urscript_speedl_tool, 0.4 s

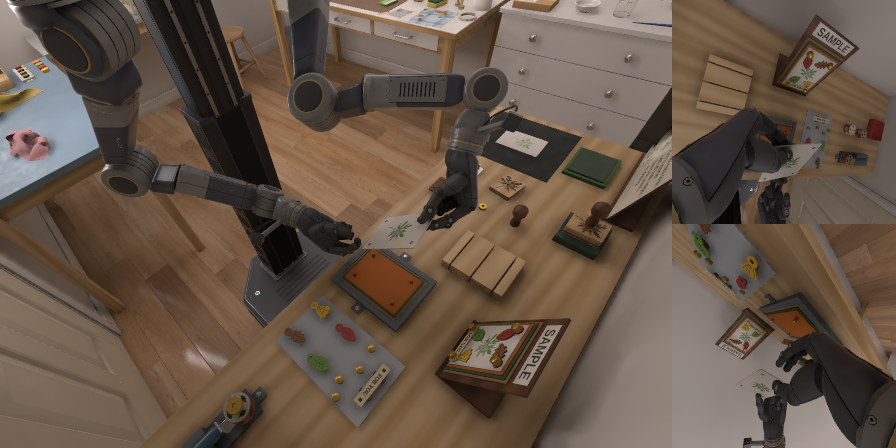R -36 567 421, 75 -50 -44, 44 86 -25, 20, tips 15 30 124, 24 64 125, 6 65 126, -10 40 66, -21 39 60. L 111 478 382, -81 37 -44, -54 -77 34, 0, tips 14 -41 124, 21 -53 126, 5 -53 124, -10 -43 56, -22 -42 51. Base. Camera 1484, -9 77 63, 99 11 0

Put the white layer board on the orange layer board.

speedl(in_tool([0.000, -0.003, 0.001, 0.05, -0.02, -0.01]), a=5) # right
rq_move(203) # right
set_thumb([0.000, 0.000, 0.000]) # right
set_index([0.000, 0.000, 0.000]) # right
set_middle([0.000, 0.000, 0.000]) # right
set_ring([0.000, 0.000, 0.000]) # right
set_little([0.000, 0.000, 0.000]) # right
speedl(in_tool([-0.003, 0.013, 0.043, -0.11, 0.03, -0.26]), a=5) # left
rq_move(255) # left
set_thumb([0.000, 0.000, 0.000]) # left
set_index([0.000, 0.000, 0.000]) # left
set_middle([0.000, 0.000, 0.000]) # left
set_ring([0.000, 0.000, 0.000]) # left
set_little([0.000, 0.000, 0.000]) # left
set_base([0.000, 0.000, 0.000])
